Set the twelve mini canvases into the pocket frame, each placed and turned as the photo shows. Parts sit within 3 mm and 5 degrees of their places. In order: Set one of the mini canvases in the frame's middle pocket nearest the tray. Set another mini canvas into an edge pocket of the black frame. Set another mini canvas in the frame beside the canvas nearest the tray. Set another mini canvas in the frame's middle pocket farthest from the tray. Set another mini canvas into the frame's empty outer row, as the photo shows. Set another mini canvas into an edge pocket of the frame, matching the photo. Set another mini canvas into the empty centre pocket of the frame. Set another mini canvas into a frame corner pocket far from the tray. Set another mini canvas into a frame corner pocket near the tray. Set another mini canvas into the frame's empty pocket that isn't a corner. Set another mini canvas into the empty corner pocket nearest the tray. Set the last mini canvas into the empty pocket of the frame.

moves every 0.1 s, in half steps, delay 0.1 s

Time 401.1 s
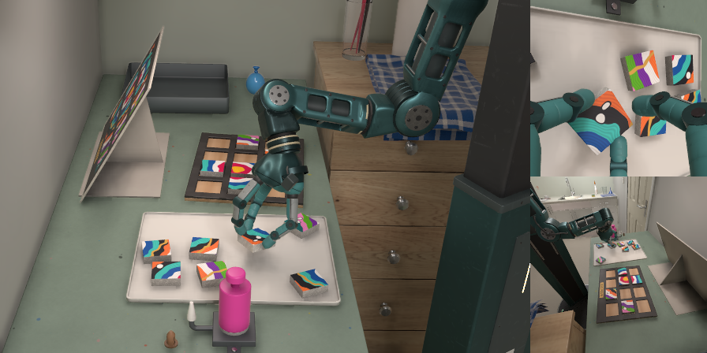C530 R503695541458584466417480552047t500465653i520512649m468518652e576648577

R472490631492584501500
R472492629496584499500
R470494631499584498500
R470496629501584496500
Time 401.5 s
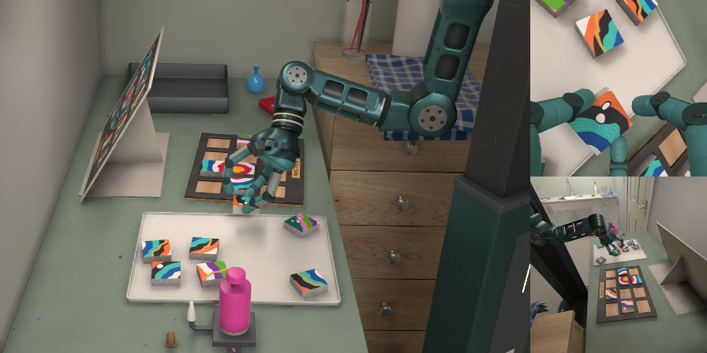C530 R497692568445583490461485591047t500465653i520512649m468518652e586649581

R468498630500584494500
R467498628501584491500
R465500629501586489500
R465504629503586489500
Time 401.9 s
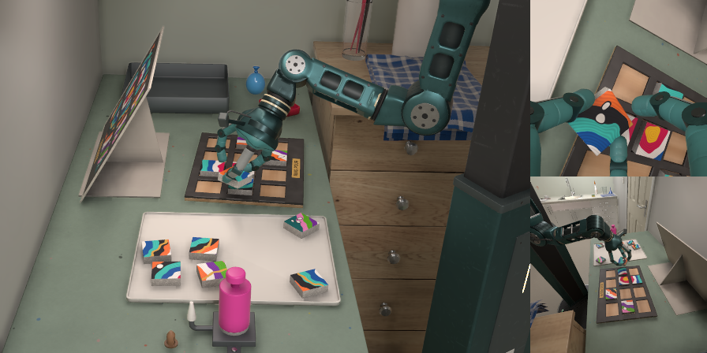C530 R491692596454586521518485597047t500465653i520512649m468518652e585649583

R464506631503586489500
R465508627503584489500
R465512622503580489500
R471514606503570491500
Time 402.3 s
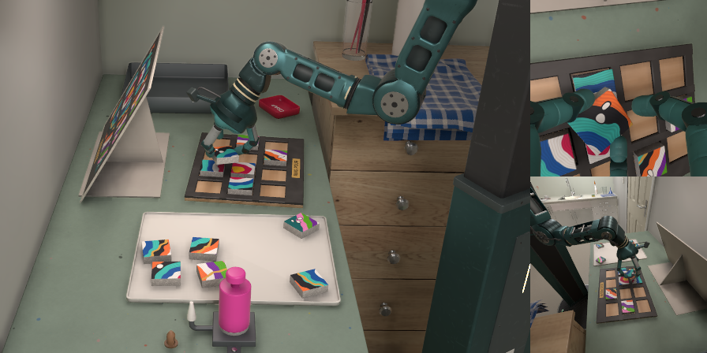C530 R485694623481589542569481570047t500465653i520512649m468518652e572647588

R476516583504554492500
R483516554503534497500
R491516526504518499500
R496510508
